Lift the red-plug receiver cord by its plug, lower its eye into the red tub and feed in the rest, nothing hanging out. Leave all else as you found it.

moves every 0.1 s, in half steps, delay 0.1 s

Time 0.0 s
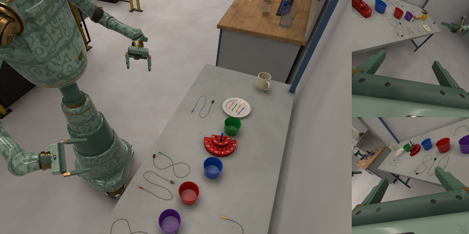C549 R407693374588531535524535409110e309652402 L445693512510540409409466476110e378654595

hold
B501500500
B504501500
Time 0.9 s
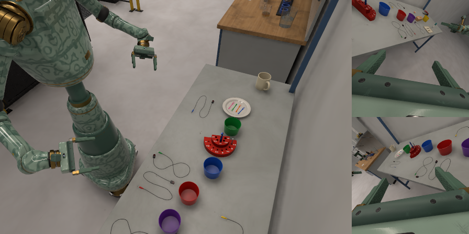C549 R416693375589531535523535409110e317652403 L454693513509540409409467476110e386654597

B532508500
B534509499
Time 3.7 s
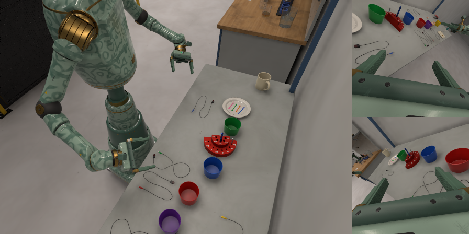C549 R467708384589531534523535409110e369662409 L506708522509540409409466476110e442665608

R499544501e497538494 L500544500e504540504
R500544500e499538496 L500544500e504540504
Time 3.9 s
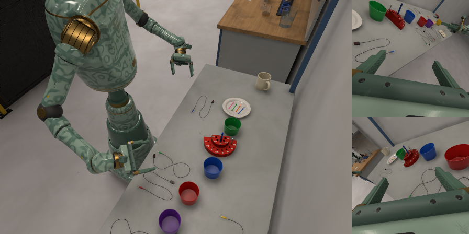C549 R467714384589531534523535409110e369666408 L506714522509540409409466476110e443669608

R500542500e500538494 L500542500e504538504
R500540500e499536496 L500542500e505538506
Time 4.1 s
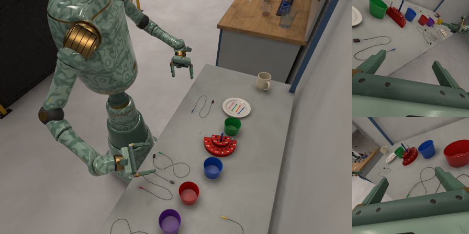C549 R467719384589531534523535409110e368670407 L506719522509540409409466476110e443674609

R500540500e499536496 L500540500e505538506
R500538500e497534494 L499538501e505536509
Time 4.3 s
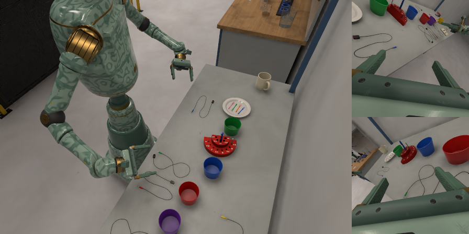C549 R467723384589531534523535409110e368674407 L506723522509540409409466476110e444678609

R500530500e493530493 L499530501e506534513
R500516500e493518493 L500516500e507520510
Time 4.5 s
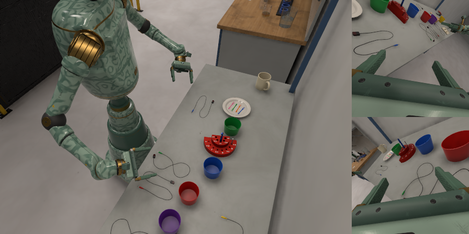C549 R467727384589531534523535409110e368678406 L506727522509540409409466476110e444682610

L500504500
hold
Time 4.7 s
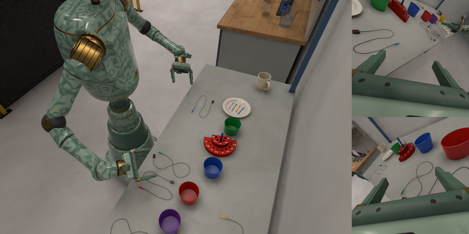C549 R467728384589531534523535409110e367680405 L506728522509540409409467476110e445684611

hold
hold
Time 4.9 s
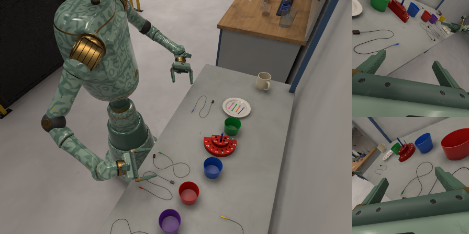C549 R467728384589531534523535409110e367680405 L506728522509540409409467476110e445684612

hold
R482502492499502501492
R466506482497506505479
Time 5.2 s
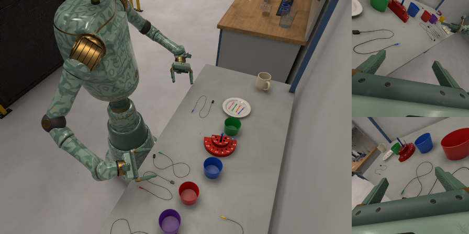C549 R467728384589531534523535409110e367680405 L506728522509540409409466476110e445684611

R456510478494512511500
R455514476492518518484
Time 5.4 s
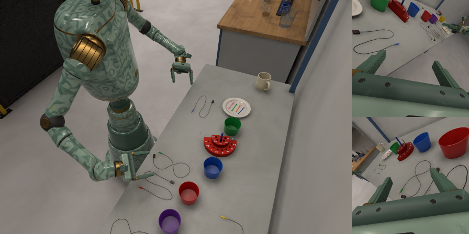C549 R463729382589533532521535409089e365679406 L506728522509540409409466476110e445684611

R457514476490522522500
R462514478487524525484
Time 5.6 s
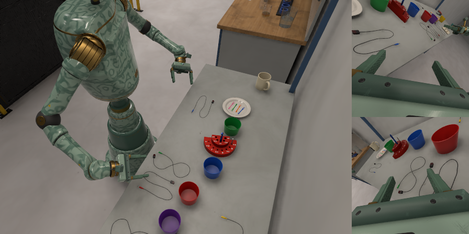C549 R459730380588539526513533406073e361676407 L506728522509540409409466476110e445684611

R467514478486524523500
R469514480487526525486
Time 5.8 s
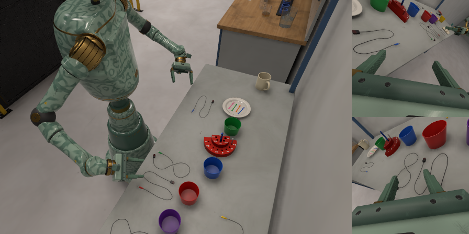C549 R456731378587545519505531405059e357673408 L506728522509540409409466476110e445684611

R471514480486526526500
R474514483486524526492e485438462
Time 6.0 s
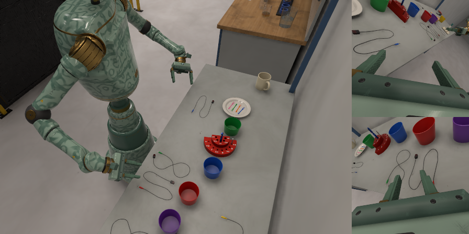C549 R451733375583556506491525404043e354668408 L506728522509540409409466476110e445684611

R477512486487522522500e495452467
R482510492491520516500
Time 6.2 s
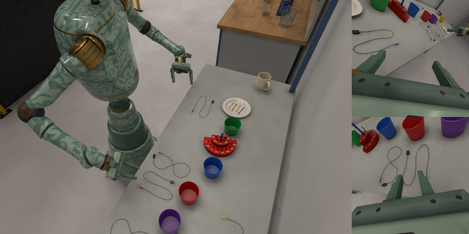C549 R448735373577564496480518404035e352662404 L506728522509540409409466476110e445684611

R484510491491520516500
R481514488489522521500e492558566
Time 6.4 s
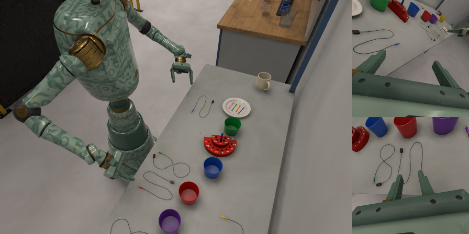C549 R447736372572568488473513405035e351659403 L506728521509540409409466476110e445684611

R480518483489522521500e501560564
R482524486492518515497e510554556
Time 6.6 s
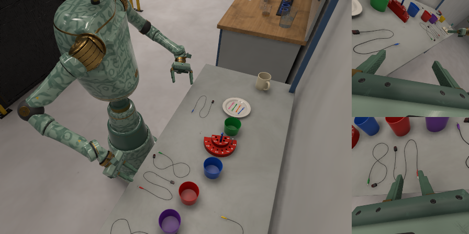C549 R445737371566573480465507407035e350665410 L506728522509540409409466476110e445684611

R488524492495510510497e510542542
R495514497
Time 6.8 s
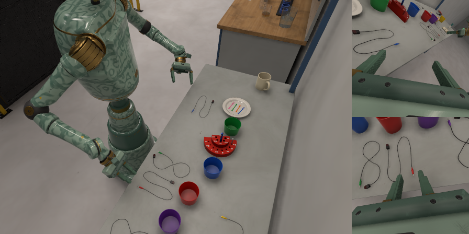C549 R443739370560575474458502409032e351671416 L506728522509540409409466476110e445684611

hold
hold
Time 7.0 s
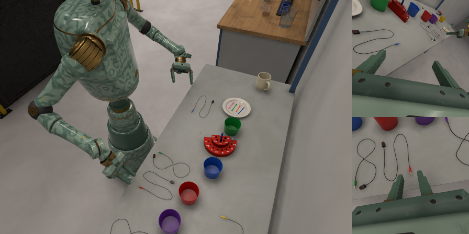C549 R442741369558576472457500410032e352673418 L506728522509540409409466476110e445684611

hold
R499500501
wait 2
R500500500
hold
R504504499
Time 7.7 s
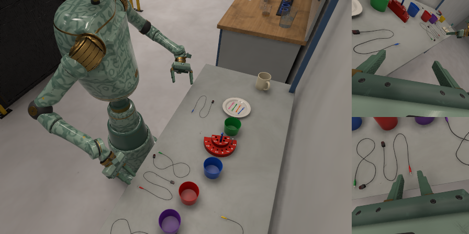C549 R442741369558576472457500410032e352673418 L506728522509540409409466476110e445684611

R514514495
R525528491499500501495
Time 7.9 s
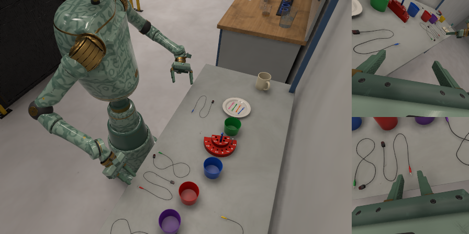C549 R443742369558576472457500410032e352673418 L506728522509540409409466476110e445684611

R533540489
R535546491501498501494
